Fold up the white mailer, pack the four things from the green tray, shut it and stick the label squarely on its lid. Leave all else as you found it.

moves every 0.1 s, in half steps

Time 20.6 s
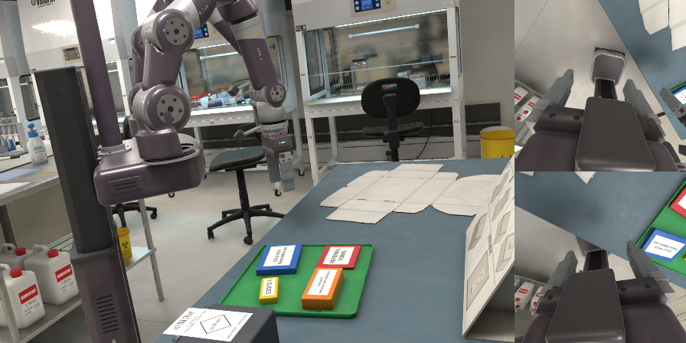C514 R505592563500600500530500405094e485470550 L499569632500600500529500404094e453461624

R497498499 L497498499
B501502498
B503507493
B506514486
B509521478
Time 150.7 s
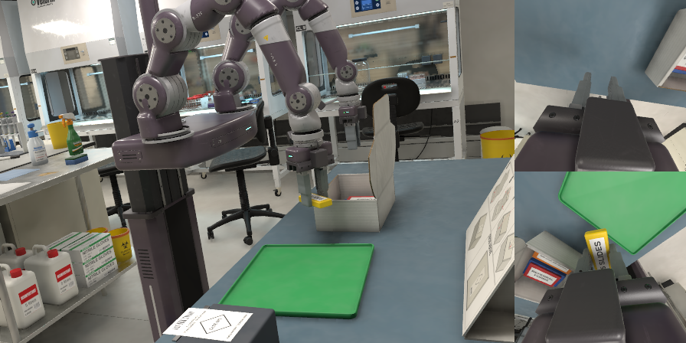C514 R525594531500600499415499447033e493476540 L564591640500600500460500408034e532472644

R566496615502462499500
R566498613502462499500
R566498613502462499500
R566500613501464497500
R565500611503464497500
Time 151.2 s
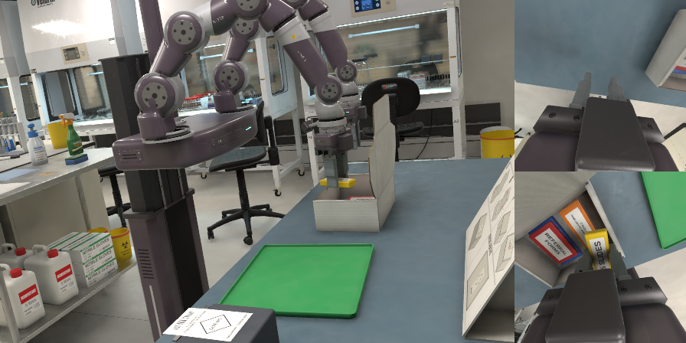C514 R540594557499600499435499424033e501479559 L565592640500600500460500408034e532472644

R565498611504464499500
R562498610502464499500
R552500592502470499500
R541500573502476499500
R523500543501486497500
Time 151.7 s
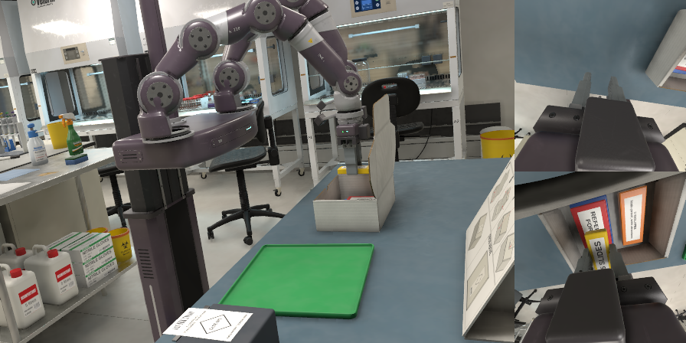C514 R555594583499600500460499409033e507487573 L565592640500600500460500408034e532472644

R508498518501494497500
hold
hold
hold
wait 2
R497498499
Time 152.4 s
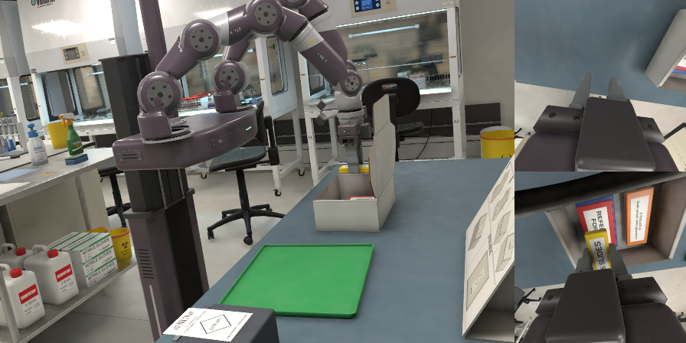C514 R555594584500600500461500408033e507488574 L565592640500600500460500408034e532472644

R497498497
hold
hold
hold
R504520494
R514544491
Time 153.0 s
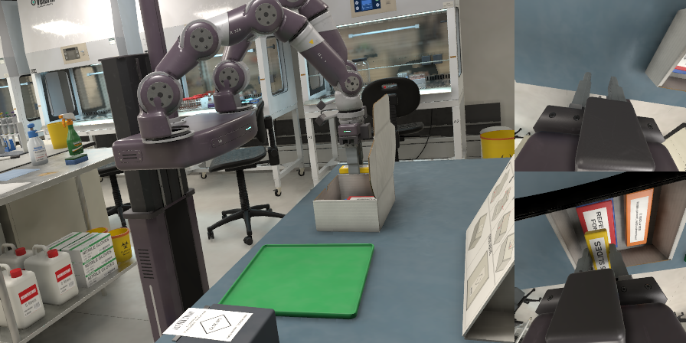C514 R556595584500600500461500408033e508489574 L564591640500600500460500408034e532472644

R512560492
R506562494
R499562496
R499554498
R501540497
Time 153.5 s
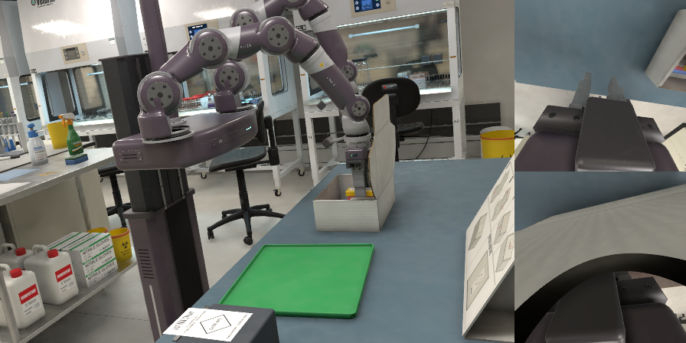C514 R558611583500600500461500408033e513502574 L565592640500600500460500408034e532472644

R505526496
hold
hold
R497504499
hold
R497504499500498500510 L499494496500504500506
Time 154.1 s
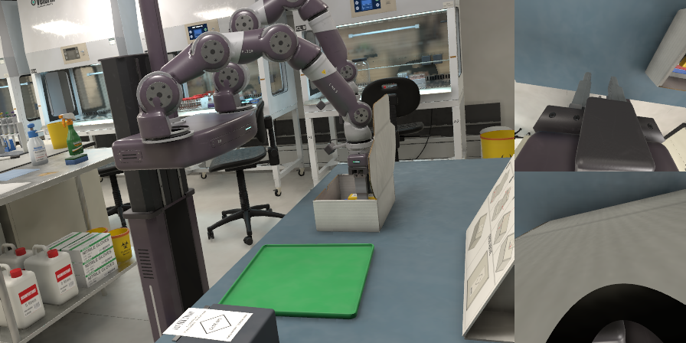C514 R559614582500600500461500408033e514505574 L564592640500600500460500408034e532472644

L498476475501524497500
R497498499 L498454450503548495500
R495468497 L497436429503568495500
R493432498 L495426417503580495500
R485400501499498498500 L494422413503584495500
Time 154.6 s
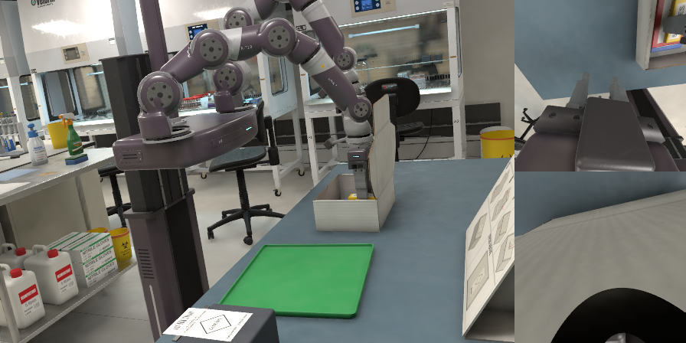C514 R559611582500600500461500408043e512500574 L565582629504600501430503429040e523465637

R472390497500492500500 L496422415503586495500
R461394467498470501500 L512428416503588495500
R455412431496446499500 L533440421503588495500
R452420407496432499500 L565464431503584495500
R452426400496428499500 L587486445501574496500
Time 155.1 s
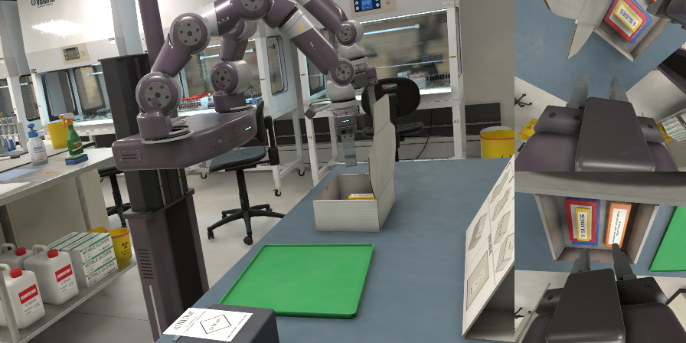C514 R550584570502600498493499400043e500477567 L571564607509600498401509506040e519461630

R453428400494428500500 L583500464501558496500
R453426400494426500500 L566502478501544496500
R457426398494422500500 L537500492499524496500
R470432398491420499500 L512500498499508498500
R517452406491416499500
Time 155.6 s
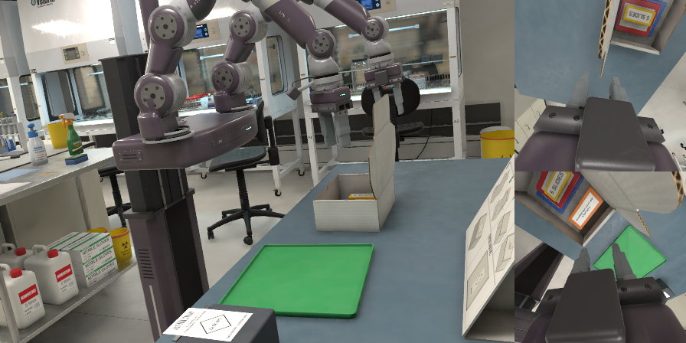C514 R541566545506600496557494418043e486463554 L586564601510599496408511539040e527468627

R562476416493414498500
R581496435493428498500
R571502455493448498500
R541500478496470499500
R514496491497486499500
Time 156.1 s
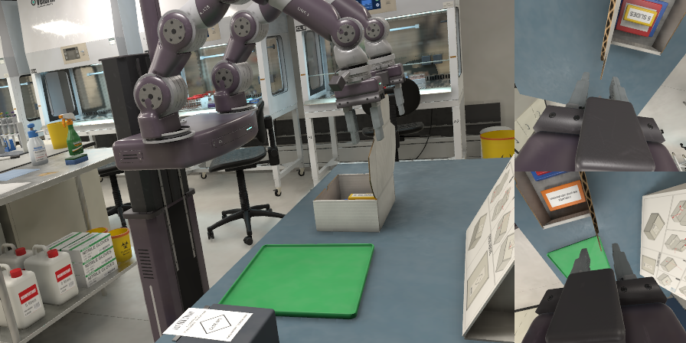C514 R556564530509600496591491460043e494470547 L586565601510599496408511538040e527468627

hold
R497498499
hold
hold
hold
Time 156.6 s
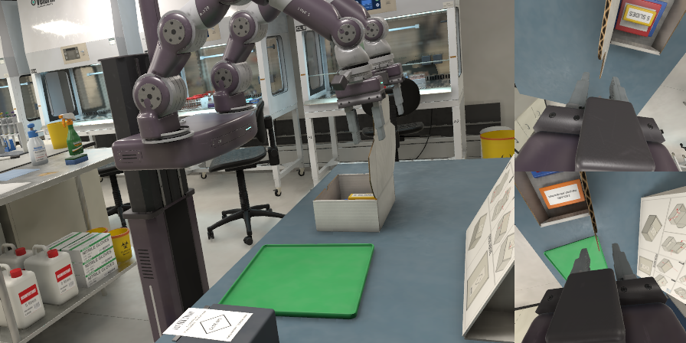C514 R557564530509599496592490461043e494471547 L586564601510599496408511538040e527468627

hold
L496496501
R497498503 L496496501
R499498503
hold
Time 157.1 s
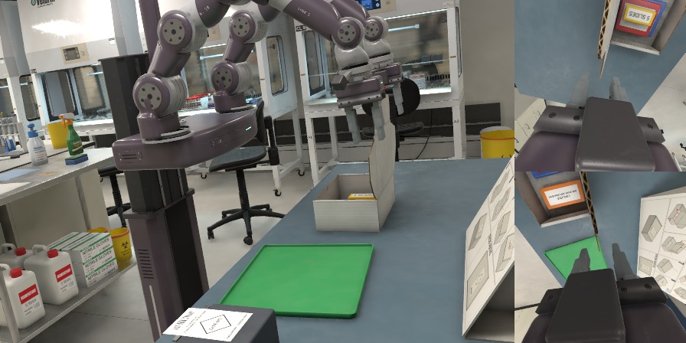C514 R557563530510599496592490461043e494471547 L586564601510599496408511538040e527468627

hold
hold
R494520500503500501500 L496520501501500504500
R492540501504500505500 L496542501502500506500
R494552500503500508500 L497554499504500507500
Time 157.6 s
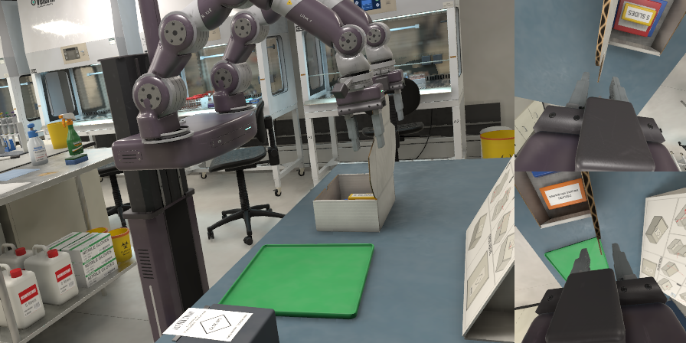C514 R556569530507600497592492461043e496473546 L585570601507600497408508538040e529470627

R496548499503500508500 L497550499504500507500
R494530502 L496530501
L494508502501500502500
R494496502500500500500
L496496501
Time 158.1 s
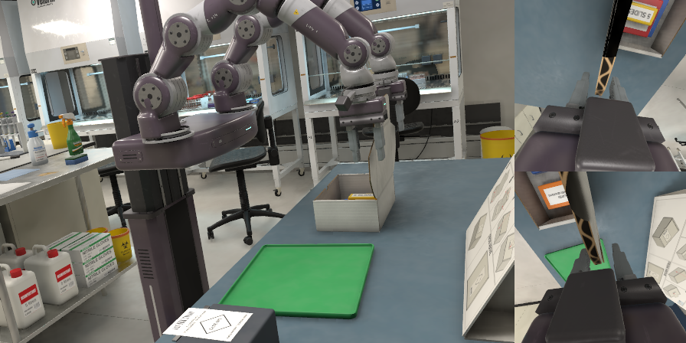C514 R556574530504600498592495461043e499477545 L585575601504600499408504539040e533475625

hold
hold
R500498500
R500498500 L500498500
R500498500
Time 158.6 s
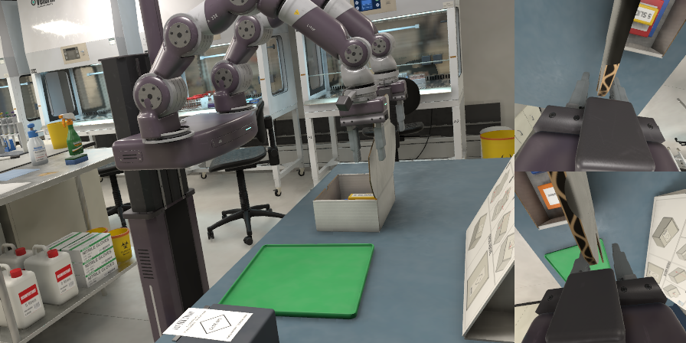C514 R556574530504600498592496461043e499477545 L586575601504600499408504539040e533475625

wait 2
R498498501
hold
R496498501500500500460 L496498501500500500460
R496498501500500500460
R492498503500500500471 L492498503
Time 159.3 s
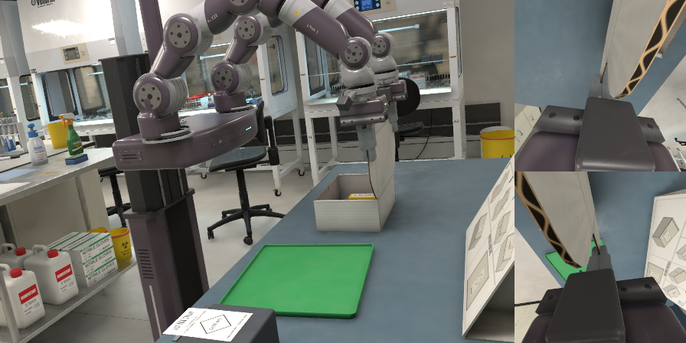C514 R556574530504600498592496461002e499477545 L585575601504600499408504539002e533475625

R489498504 L489498504
R482498508499514498500 L481500506497486499500
R475498513501540497500 L473500507497460499500
R469500521503568497500 L462500506496434499500
R468500530503588495500 L455502505493414498500
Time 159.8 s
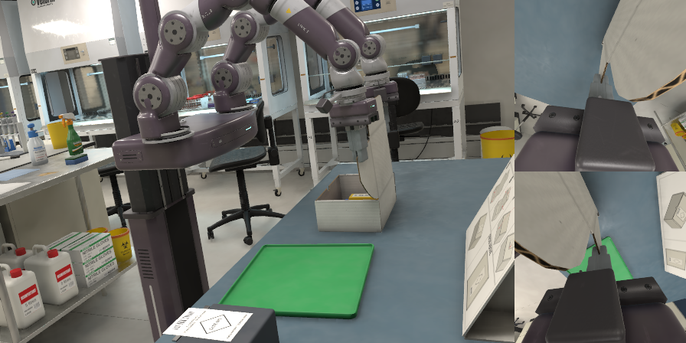C514 R550575533506600498574494433002e496474547 L579576603506600498400506506002e530472626

R469500538504600494500 L451502498491402499500
R473502545506604494500 L450502489492394501500
R480502547507604496500 L453502480490394501500
R491502547508604493500 L458502474487396500500
R494502544508596491500 L463504472487406498500
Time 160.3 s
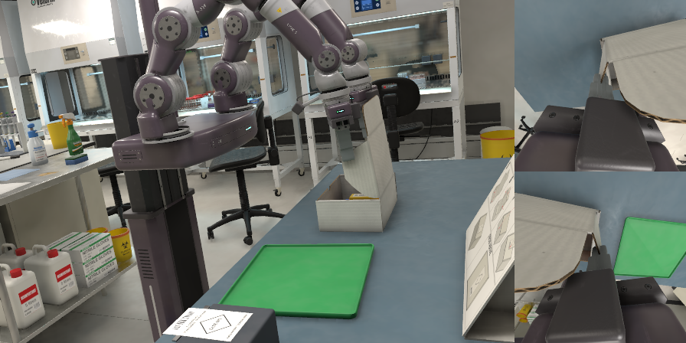C514 R546576544510599495490496401002e492469553 L568577599510599497436504423002e523468624

R495504542506586487500 L466506474484414495500
R490508533509562482500 L469508483482438491500
R482512523511528477500 L472512497478470486500
R475516513507506472500 L473518507478492478500
R470522510502500468500 L472524511478500474500
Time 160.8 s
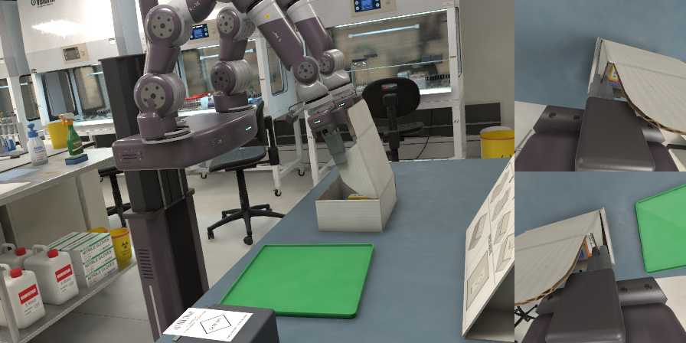C514 R542579550529596495459508409003e488467557 L561580596525596485465495406002e517465624

R468526511497500465500 L470528510479500469500
R468532511494500462500 L468532511483496461500
R473534513485504463500 L470536512488492460500
R477534512482506464500 L476534510489492461500
R477532508479508469500 L482532510488494466500
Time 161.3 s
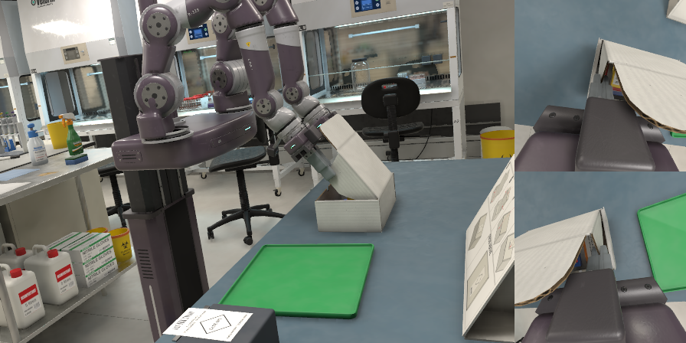C514 R536588553558580484461510409003e488473561 L555589599557579476466496406002e515473620

R481530506478508472500 L486530509488498470500
R487522504484506478500 L490522508490500478500
R492510501492502488500 Le527532468
L496502501
L498500501500498500500
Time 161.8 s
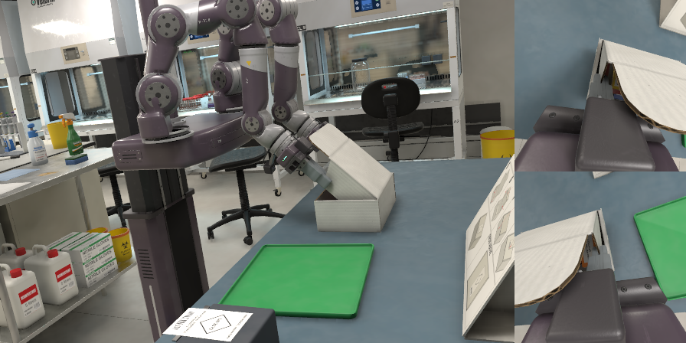C514 R534592554566570475459506409002e492483568 L553593600566570472466495406002e518483614

hold
hold
R497498499501502497528
hold
R498498501
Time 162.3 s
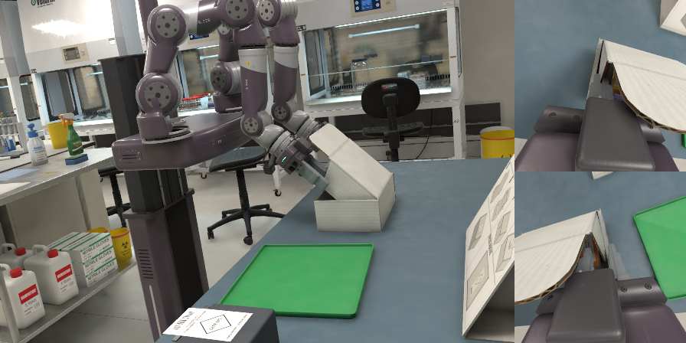C514 R534592553567570475458507409030e492483568 L553593600566570473466496406002e518484613

R498498501500500500500
R488486502508492499500
R470468504523478499500
R455462486521474506500
R454474444501484523500
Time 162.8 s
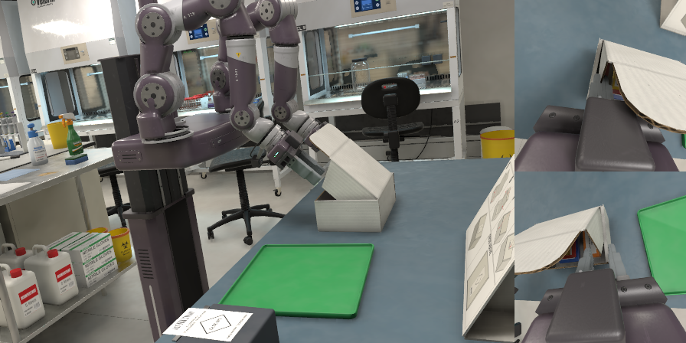C514 R528586551567574491470515406030e486477558 L553593600567569473466496406002e518484613

R476488422481482538500
R504496431471466546500
R527500449469448553500
R537500460474438553500
R544500466479432549500
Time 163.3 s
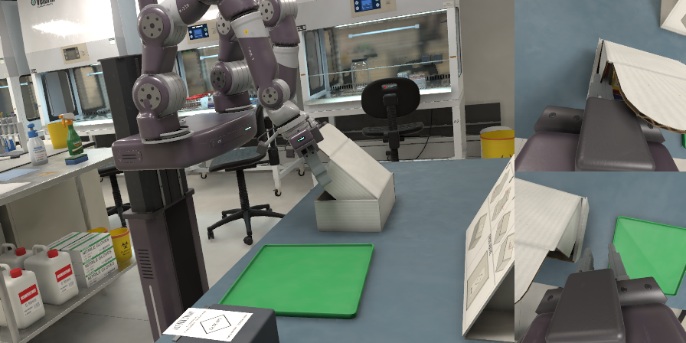C514 R532586536536593490509486401030e484469549 L553593600567570473466496406002e518484613

R549502475486432541500
R557504481491430537500
R571508486495424535500
R585512495496418533500
R596518514501422527500
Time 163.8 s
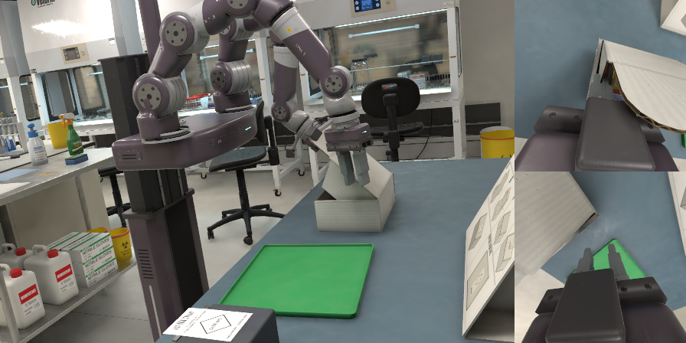C514 R551588533508600498572493431030e499479545 L553593600566570473466496406002e518483613

R599524538503430520500
R594530565502450512500
R581534583499470504500
R565530579499484498500
R546522561501490496500
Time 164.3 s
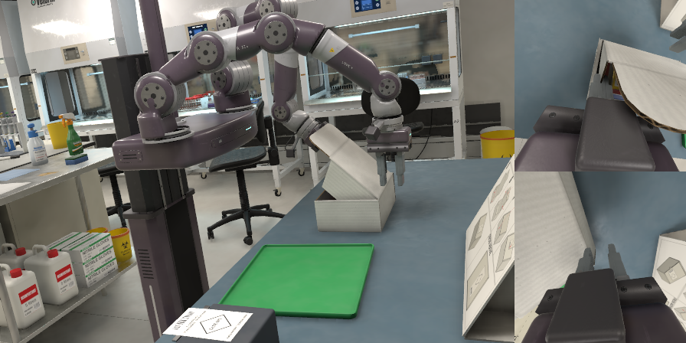C514 R572596549499600500592501460030e514500554 L553593600566570473466496406002e518483613

R526512533501494497500
R511504515
hold
hold
hold
hold
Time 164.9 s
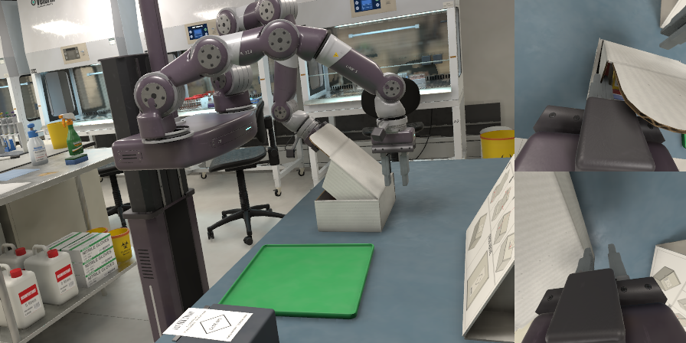C514 R574597553500600500592500461030e516504556 L553593600566570473466496406002e518483613

hold
R496498499
hold
R496500501
hold
hold
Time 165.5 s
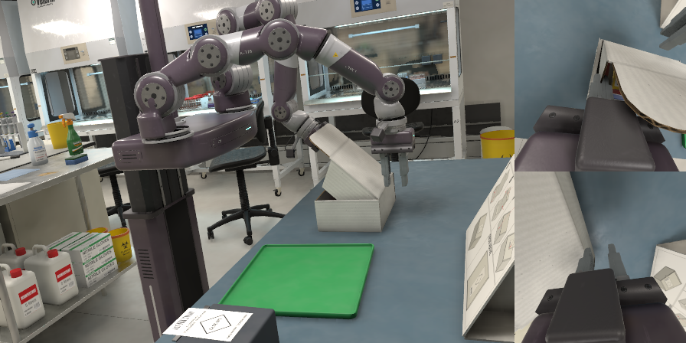C514 R574597553500600500592500461030e515504556 L553593600566570473466496406002e518483613

R497524505500498500470
R499550509499496498500
R496562512499496498500
R490554514500496500500
R483544512
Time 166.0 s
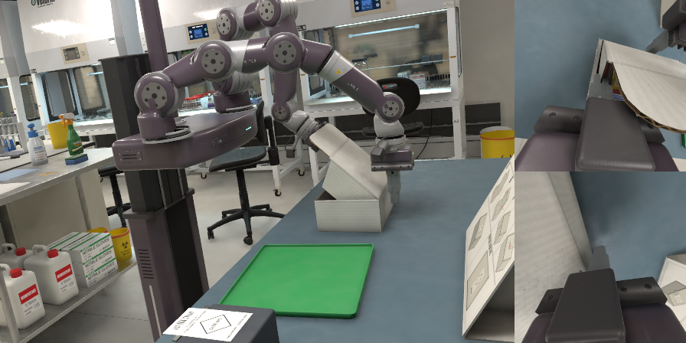C514 R573608555500600500593500464000e517511557 L553593600566570473466496406002e518483613

R482534508
R485520505
hold
hold
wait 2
L498498501500500500540
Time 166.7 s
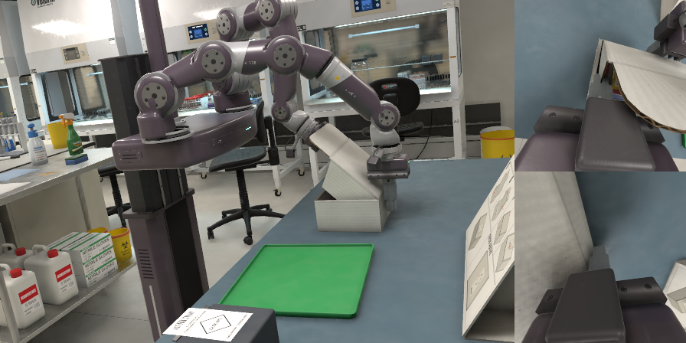C514 R571613556500600500593500464000e517513558 L553593600566570473466496406002e518483613

L498498501500500500540
L498498501498500501540
L498498501498500501520
hold
hold
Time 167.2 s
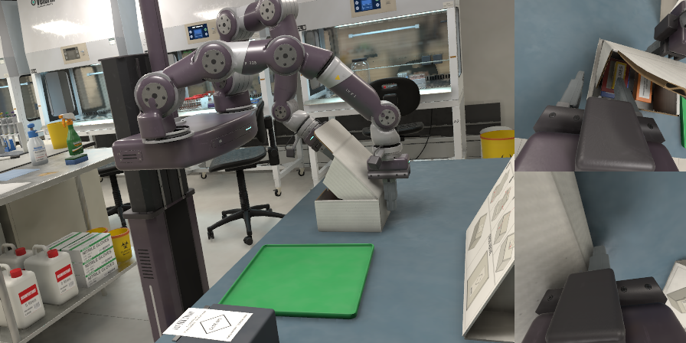C514 R571613556500600500593500464000e517513558 L553593600566570472466495406057e518483614

L494496502500502500500
L480480511493510504500
L470464525487516511500
L486466553501510516500
L508476573522500520500
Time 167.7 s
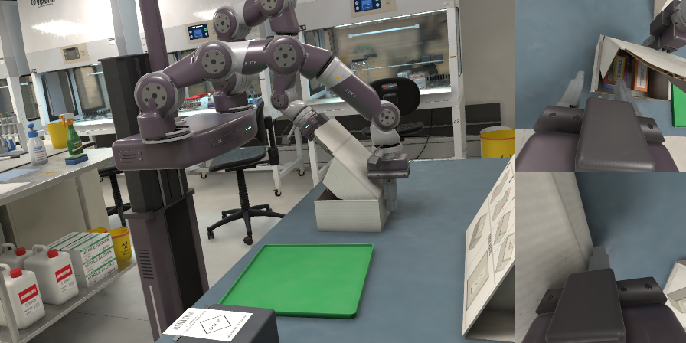C514 R571613556500600500593500464000e517513558 L551587608558575467460491409057e518476624

R498506501 L507478571532496533500
R498514501 L489474556532496544500
R497518499 L477472539528496545500
R496520499497500499500 L473474526522498541500
R497518499 L472474516517500539500
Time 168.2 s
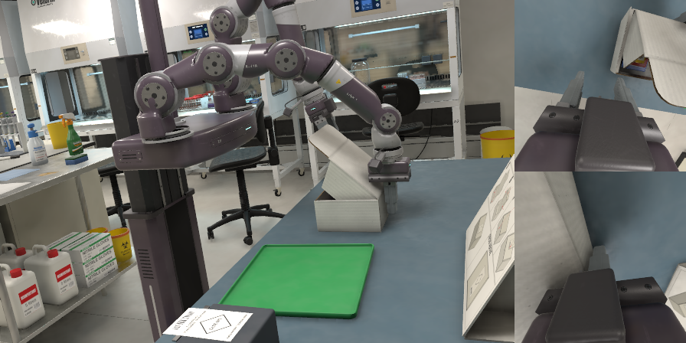C514 R571616556499600501593501464000e518515558 L547581619528595488464499407057e512461634

R496516499 L461468509519500542500
L448462501523498549500
L434456474523498549500
L424458439517500545500
L433472409510500530500
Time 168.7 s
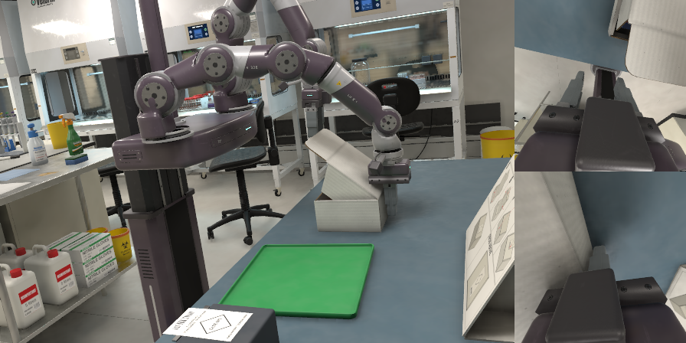C514 R571617556499600500593501464000e518516558 L532571612490599504464500407057e507456631

L449486393506500517500
L464496400503500509500
L472498419500500506500
L483498449
L492498475
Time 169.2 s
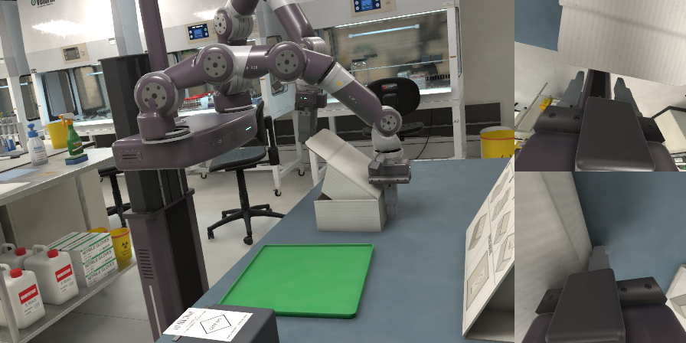C514 R571617556499600500593501464000e518516558 L526571592484598507464501407057e506459619

hold
hold
hold
L507500489
L517502482
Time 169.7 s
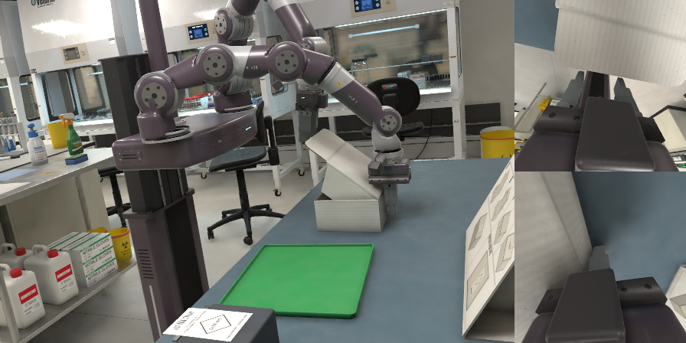C514 R571617556499600500593501464000e518516558 L527571590484598506464500407057e506459619

L518510483
L510518492
L498526501
L494536502
L486550503
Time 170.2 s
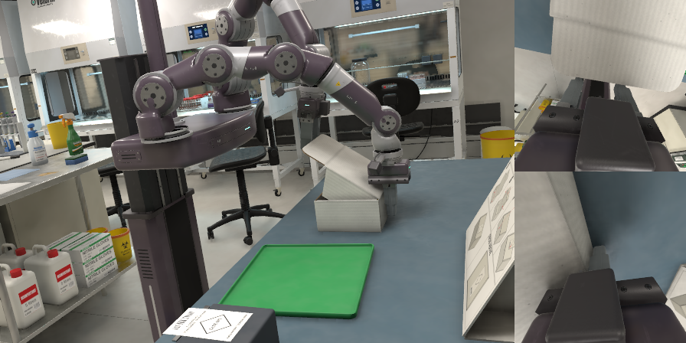C514 R571617556499600500593501464000e518517558 L526577590483598506463500407057e509462616

R497506499 L479564505
L479570505
L479574505
R496504501499500498500 L482574504
L487574504
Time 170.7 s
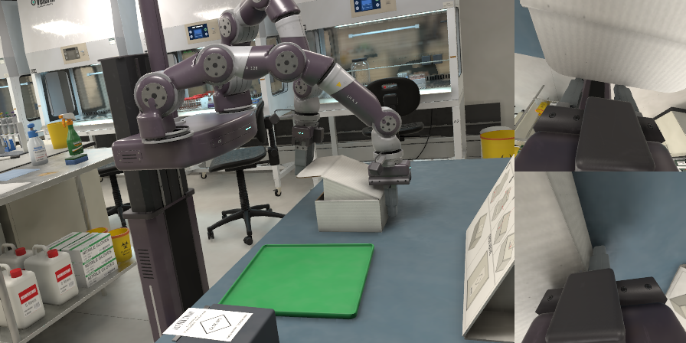C514 R571617556500600500593500464000e518517558 L520595592483598507463500407057e514472608

L492574501
L496572499
L501562497
L506548498
L507526496
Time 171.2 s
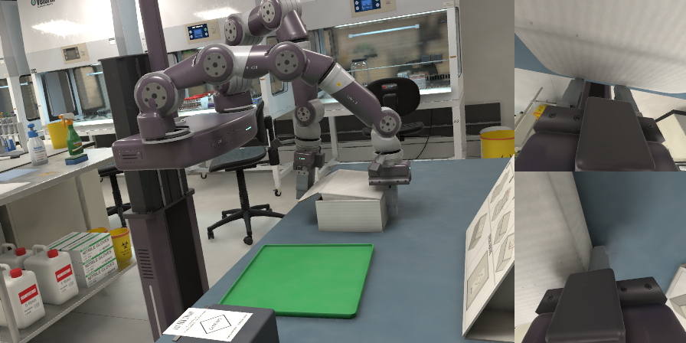C514 R572617556500600500593500464000e518516558 L520611593483598507463500407057e519485601

hold
R494500502 L503500497
hold
L503496497
L509484495
L516468492
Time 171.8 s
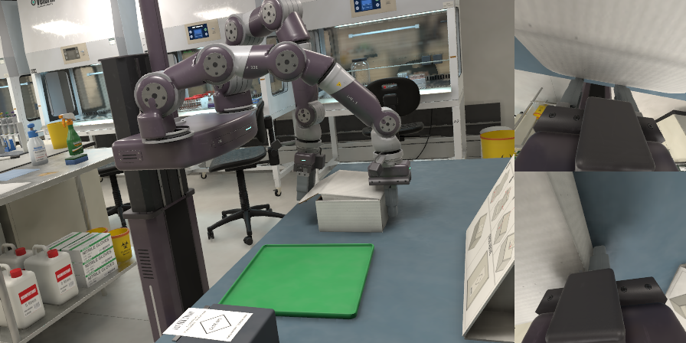C514 R572617556500600500593500464000e518516558 L520610592483598507463500407057e520486601

L524458490
L529456486
L533462485
L539468483
L542480481
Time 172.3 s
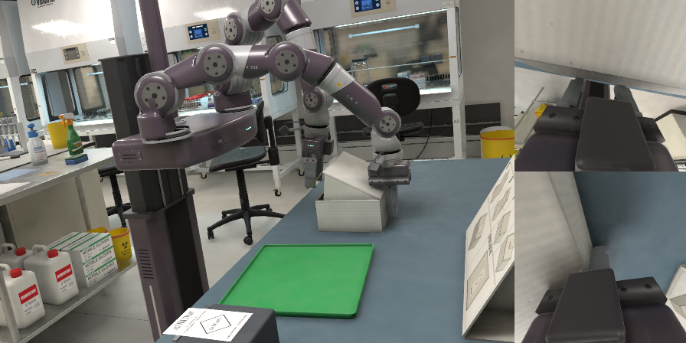C514 R571617556500600500593500464000e518516558 L527601590484598507463500407057e520479605

L544490481
R494504502 L544496481
L541500484
R494512502 L528500489
R494518502 L513498496497498497500
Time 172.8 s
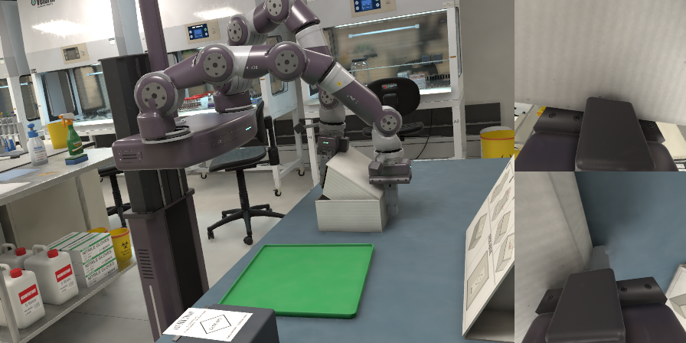C514 R572617556499600501593501464000e518517557 L536600586484598507463500407057e523482605

R494524502 L507500496494498487500
R494526500 L503502497490498478500
R494528500 L501502497489498474500
R496522499 L497500499490498476500
L496496499
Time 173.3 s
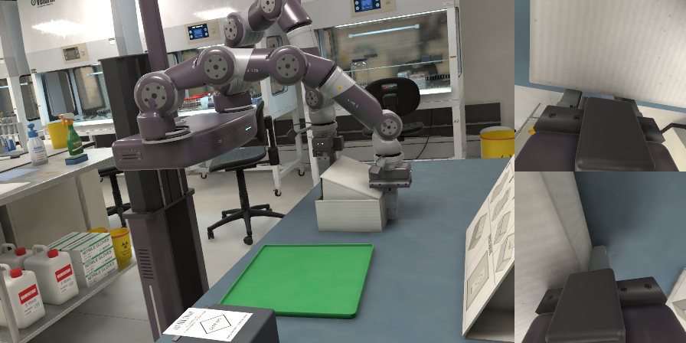C514 R571619556499600501593501464000e518519557 L537601586501600500463500407057e519479605

hold
hold
hold
L489478504501500502500
L480456509502502506500
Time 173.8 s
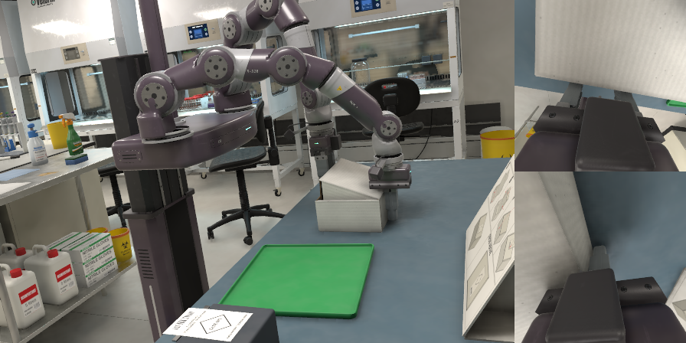C514 R571620556499600501593501464000e518519558 L536600586502600499463500407057e518477606

L484436508
L497428503
L523440492
L547466482
R496508501 L545504483
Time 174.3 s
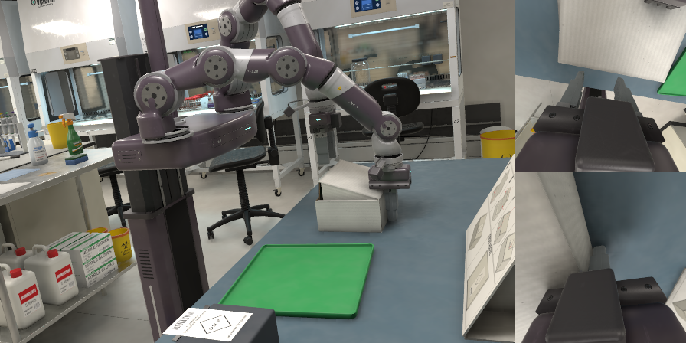C514 R571620556499600500593501464000e518519557 L537586586500600499463499407057e514468612

L532532487
L513548494
R498504501 L502554499
R501486497 L496550501
R508460493 L496542501
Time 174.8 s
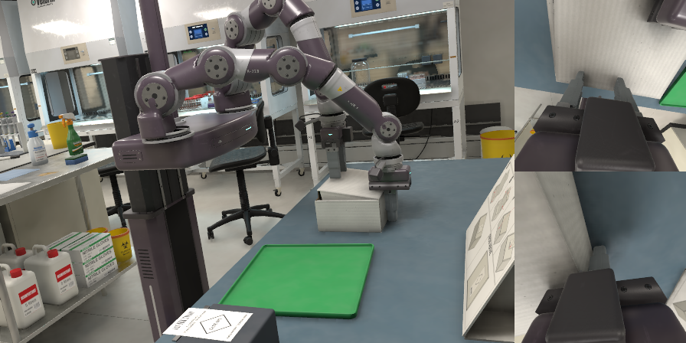C514 R571620556500600500593500464000e518518558 L543597583499600500463500407057e521478607

R509430484 L496532501
R502414474 L496526501
R486408465500502500500 L496516501
R469414458 L498504501
R445432449
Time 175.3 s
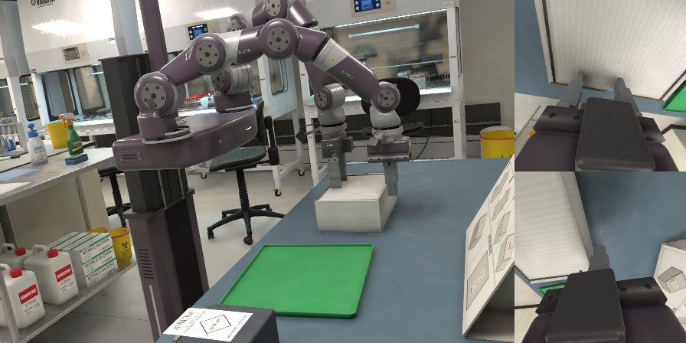C514 R570599548501600500593499463000e514501554 L543603583500600500463500407057e522482605

R427454447
R430472454
R444480464
R466488480
hold
